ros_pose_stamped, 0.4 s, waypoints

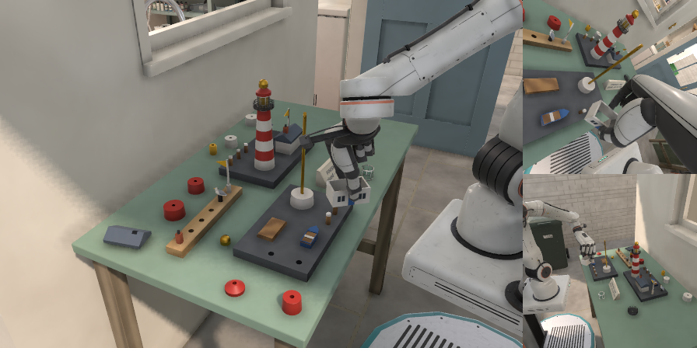R 331 195 142, -15 -17 -97, 77 -64 -1, 27, tips 22 34 176, 22 100 178, 9 64 89, -14 61 80, -31 59 73. Base. Camera -68 939 666, 57 -64 -51, -76 -65 -2
pose: {position: {x: 0.3307, y: 0.1948, z: 0.1417}, orientation: {x: 0.900, y: 0.422, z: -0.103, w: 0.044}}
gripper: {position: 0.0268}
thumb: {thumb_x: 0.0219, thumb_y: 0.0338, thumb_z: 0.1763}
index: {index_x: 0.0217, index_y: 0.0997, index_z: 0.1776}
middle: {middle_x: 0.0094, middle_y: 0.0641, middle_z: 0.0890}
ring: {ring_x: -0.0142, ring_y: 0.0612, ring_z: 0.0798}
little: {little_x: -0.0310, little_y: 0.0591, little_z: 0.0725}
base: {forward: 0.0000, left: 0.0000, turn_left: 0.000}

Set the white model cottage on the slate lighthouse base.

pose: {position: {x: 0.3726, y: 0.2419, z: 0.1312}, orientation: {x: 0.782, y: 0.614, z: -0.088, w: 0.064}}
gripper: {position: 0.0118}
thumb: {thumb_x: 0.0223, thumb_y: 0.0475, thumb_z: 0.1732}
index: {index_x: 0.0232, index_y: 0.0865, index_z: 0.1750}
middle: {middle_x: 0.0094, middle_y: 0.0642, middle_z: 0.0889}
ring: {ring_x: -0.0146, ring_y: 0.0610, ring_z: 0.0798}
little: {little_x: -0.0302, little_y: 0.0588, little_z: 0.0730}
base: {forward: 0.0000, left: -0.0001, turn_left: 0.000}
